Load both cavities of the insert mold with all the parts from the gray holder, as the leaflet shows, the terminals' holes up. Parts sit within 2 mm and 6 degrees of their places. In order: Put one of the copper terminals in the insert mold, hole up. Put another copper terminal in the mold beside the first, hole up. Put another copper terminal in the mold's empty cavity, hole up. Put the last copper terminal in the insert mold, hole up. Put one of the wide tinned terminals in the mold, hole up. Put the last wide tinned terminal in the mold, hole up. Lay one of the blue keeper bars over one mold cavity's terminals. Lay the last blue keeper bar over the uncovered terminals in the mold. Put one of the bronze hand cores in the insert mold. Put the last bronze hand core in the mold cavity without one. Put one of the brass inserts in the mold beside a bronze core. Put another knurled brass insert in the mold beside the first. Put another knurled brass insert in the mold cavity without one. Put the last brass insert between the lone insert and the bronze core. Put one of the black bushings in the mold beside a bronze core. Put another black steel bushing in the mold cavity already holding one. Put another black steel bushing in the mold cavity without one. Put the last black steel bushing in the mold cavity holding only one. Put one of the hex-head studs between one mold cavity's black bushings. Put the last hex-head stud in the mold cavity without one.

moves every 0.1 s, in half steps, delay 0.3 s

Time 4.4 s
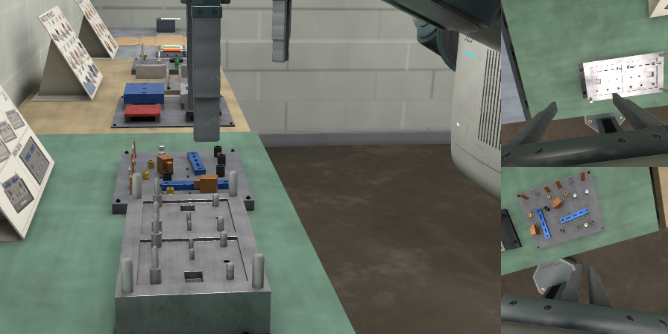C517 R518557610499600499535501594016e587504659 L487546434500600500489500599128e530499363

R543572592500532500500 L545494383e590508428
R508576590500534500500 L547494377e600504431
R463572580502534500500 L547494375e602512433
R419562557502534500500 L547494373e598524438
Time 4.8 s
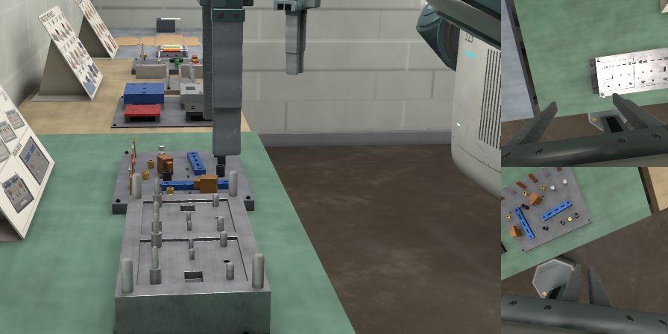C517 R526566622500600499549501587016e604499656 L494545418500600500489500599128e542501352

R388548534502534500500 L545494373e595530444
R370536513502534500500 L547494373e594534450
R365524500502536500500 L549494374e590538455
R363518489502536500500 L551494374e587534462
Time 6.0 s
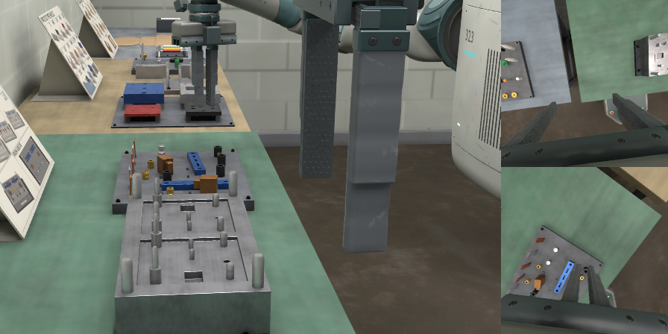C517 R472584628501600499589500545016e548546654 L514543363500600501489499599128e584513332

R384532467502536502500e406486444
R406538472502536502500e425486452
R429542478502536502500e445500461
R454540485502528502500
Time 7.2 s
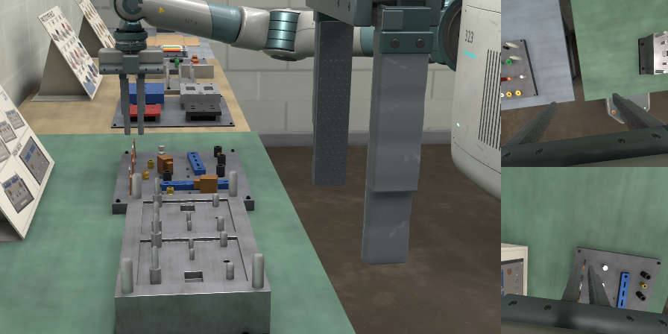C517 R441596620500600500599500510016e523546639 L515543360500600500489500599128e585513331

hold
R502496500 L504498501
L504496501
hold
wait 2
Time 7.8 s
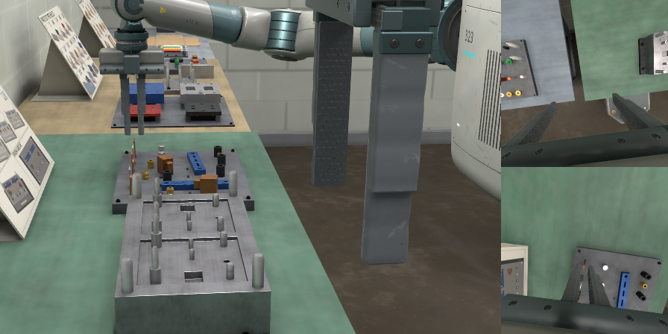C517 R442596620500600500599500510016e523546639 L515543360500600500489500599128e585513331

R504514501
R504530501
R504538501
R504534501
R504522501
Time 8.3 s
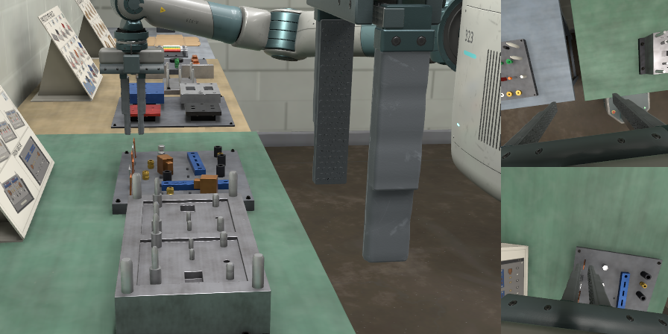C517 R442597620500600500599500510016e523546639 L515542360500600500489500599128e585513331

hold
R502502500
hold
R502500500500502500484
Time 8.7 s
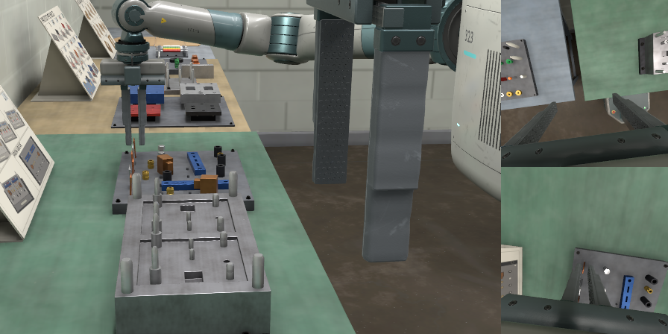C517 R442603620500600500599500510016e524548639 L515542360500600500489500599128e585513331

hold
R502498500
hold
hold
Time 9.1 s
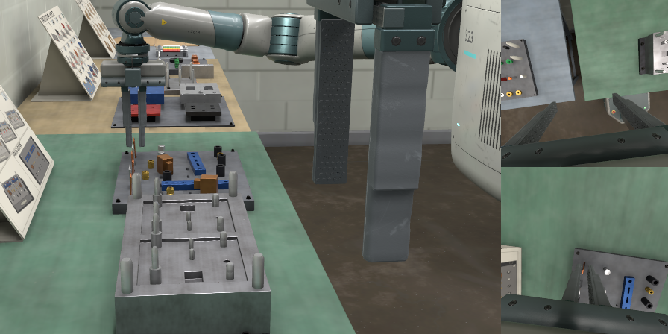C517 R442603620500600500600500510002e524548639 L515542360500600500489500599128e585513331

hold
R502484500
R502464498
R503430497
R505402489
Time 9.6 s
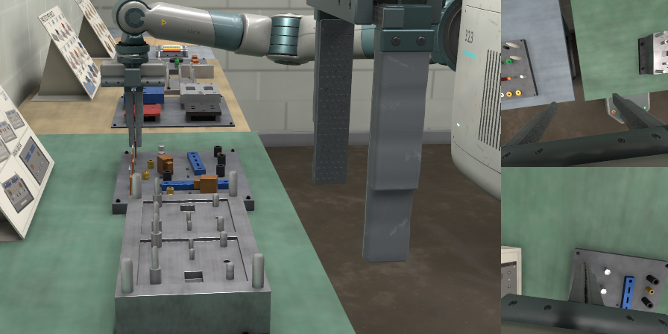C517 R442603620500600500600500510002e524548639 L515542360500600500489500599128e585513331

R509386469e483442494
R513382443e479430491
R520394414e481418492
R525412391e479424485 Le496498501
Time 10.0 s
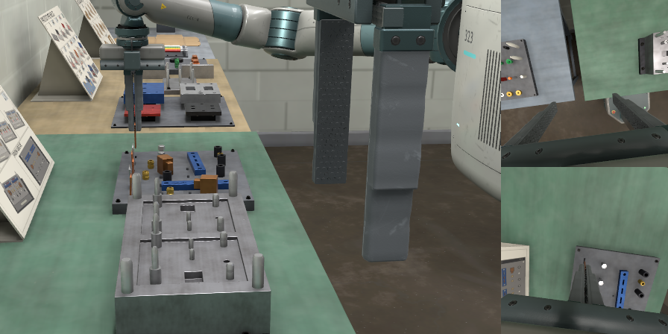C517 R442590618500600500600500509002e522543639 L515542360500600500489500599128e585513331

R529434373e472432477
R531452365e469448472
R532470360e464466467
R533484358 L502498500
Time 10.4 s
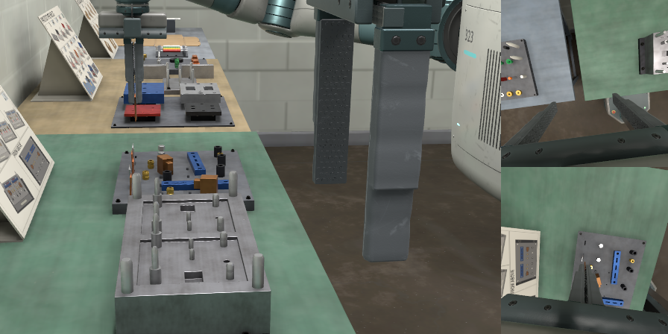C517 R445574602500600501600500509002e520530637 L515542360500600500489500599128e585513331

R533494356e453480454
R531498353e450474448
R531498355e444474438
R531500355e443482434
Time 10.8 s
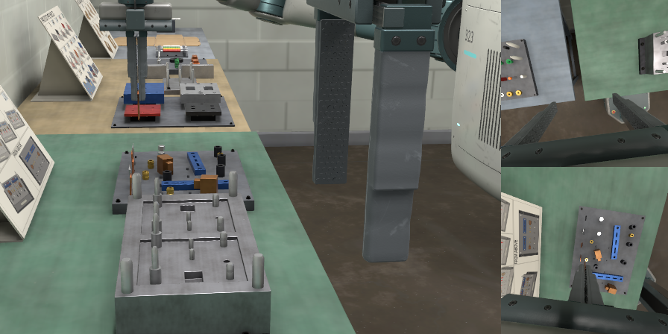C517 R450571579500600501600500509002e514525632 L515542360500600500489500599128e586513331

R533498356
R533500356
R533498356
R533498356
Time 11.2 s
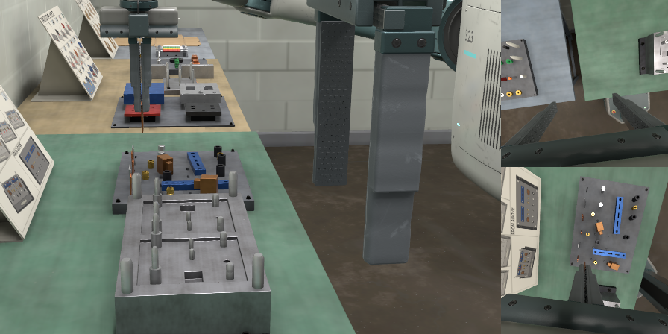C517 R455571556500600500600500509002e505522622 L515543360500600500489500599128e586513331

R531498355
R531500355
R531506357500498500500
R532512362e454496389
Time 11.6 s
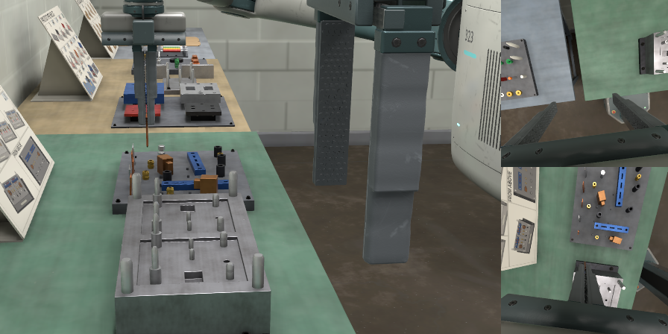C517 R460571532500600500600500509002e495520607 L515543360500600500489500599128e586513331

R528528379e462506399
R523544401e471518420
R518560432e480532444
R511568460
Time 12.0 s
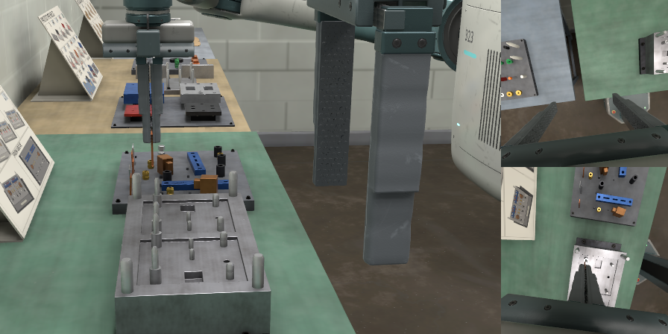C517 R465573509500600501599500510002e487520589 L515543360500600500489500599128e586513331

R506560481
R504544493
R502524498
hold
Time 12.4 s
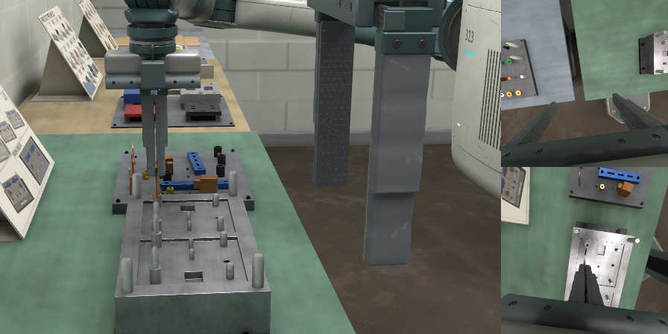C517 R467583500500600501599500510002e485525582 L515543360500600500489500599128e585513331

hold
hold
hold
hold
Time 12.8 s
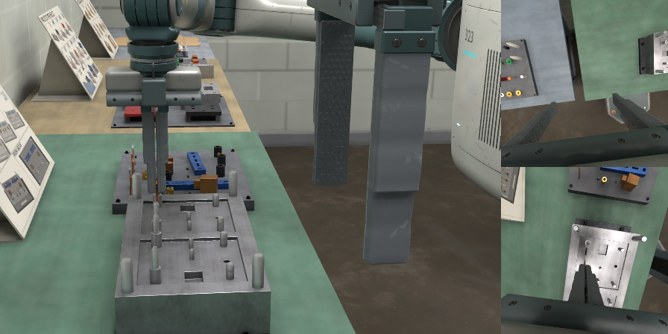C517 R467586499500600500599500510002e484527582 L515543360500600500489500599128e586513331

hold
R503500505
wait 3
R502498502
hold
hold
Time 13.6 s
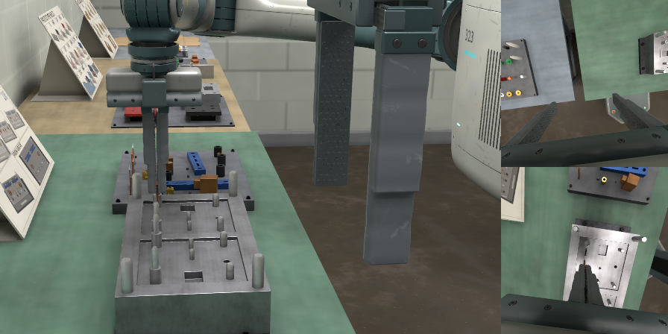C517 R467587499500600501599500510002e485527582 L515543360500600500489500599128e586513331

R500500502
R500502502
hold
R502504502
R502508502
R502512502
R502516502
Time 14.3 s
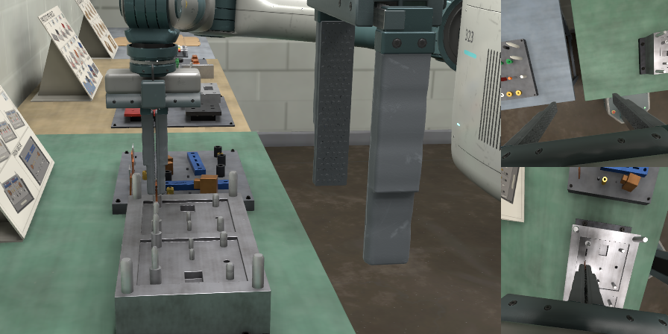C517 R466587499500600500599500510002e485527582 L515543360500600500489500599128e586513331

R502518502
R502516502
R502514502
hold
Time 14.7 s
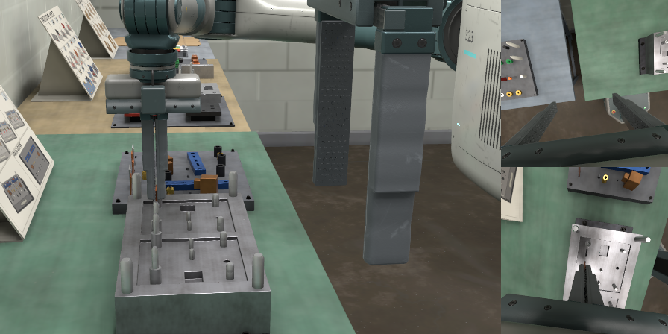C517 R466590499500600501599500510002e485529582 L515543360500600500489500599128e586513331

hold
hold
hold
R502498502498502502510
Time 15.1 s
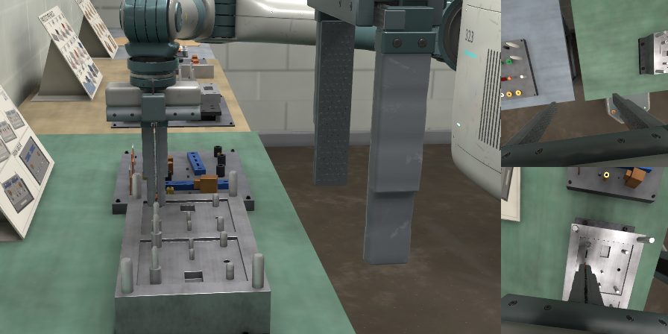C517 R466592500500600501599500510002e485530582 L515543360500600500489500599128e586513331

R502498502498502502506
R502492502
R502478500500500500500
R502462500
R504450501
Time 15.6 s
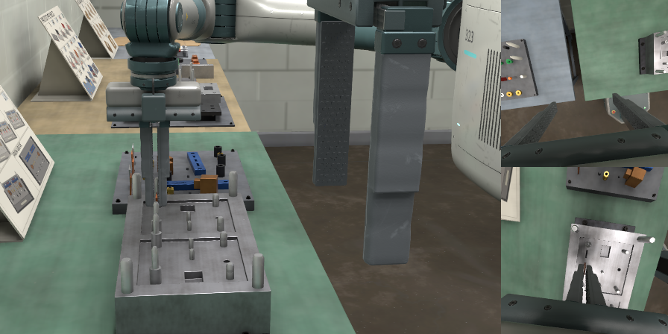C517 R466592500500600500600500509006e485530583 L515543360500600500489500599128e586513331

R502452509
R497464520
R490478543
R480488571
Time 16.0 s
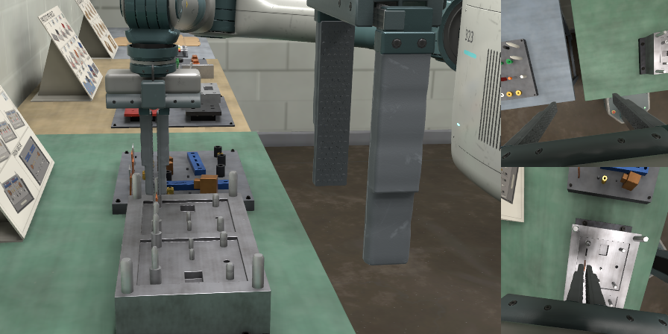C517 R466585500500600500600500510006e485526582 L515543360500600500489500599128e586513331

R471494600
R464498621
R461498633500500500510
R460498639
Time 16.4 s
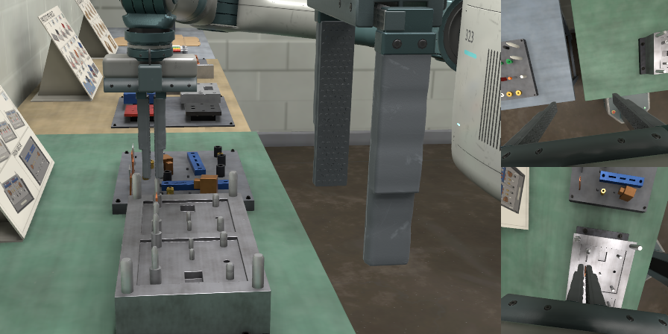C517 R463582509500600500600500510006e487525590 L515543360500600500489500599128e585513331

R460502639e547504591
R460506639e548504585
R461518635e546510576
R465532627e543520565
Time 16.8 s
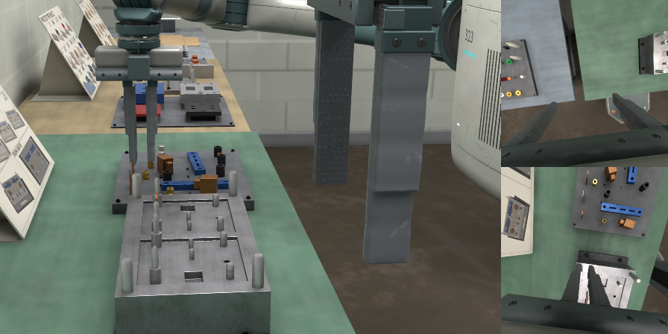C517 R456582530500600499600500510016e494527606 L515543360500600500489500599128e586513331

R469548608e535524551
R476562585
R485560556
R493550531
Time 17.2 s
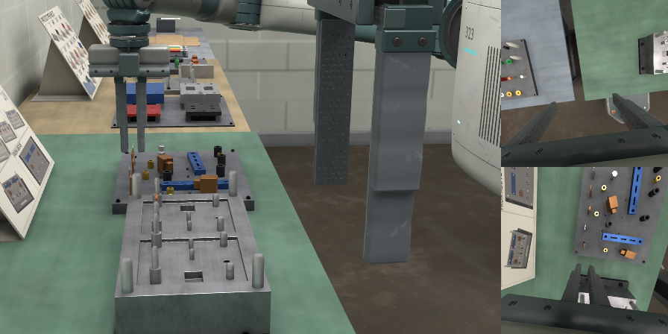C517 R450587551500600499600500510016e502529618 L515543360500600500489500599128e586513331

R499534514
hold
hold
hold
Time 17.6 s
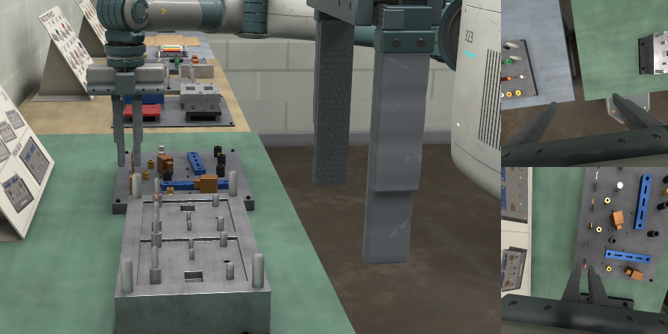C517 R448596558500600500600500510016e504533622 L515543360500600500489500599128e586513331

hold
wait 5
R502514500
R500528500
R500536500
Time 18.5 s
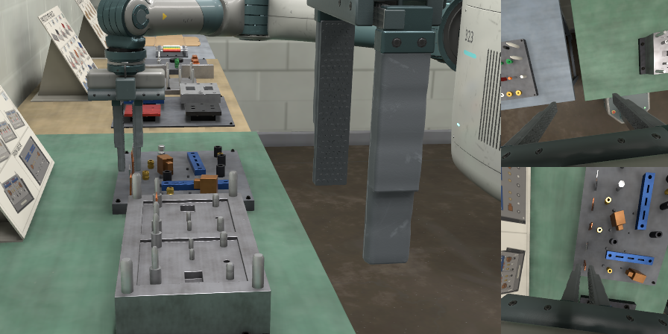C517 R448597558500600500600500510016e504533622 L515543360500600500489500599128e586513331

R500530500
R502520500
hold
hold
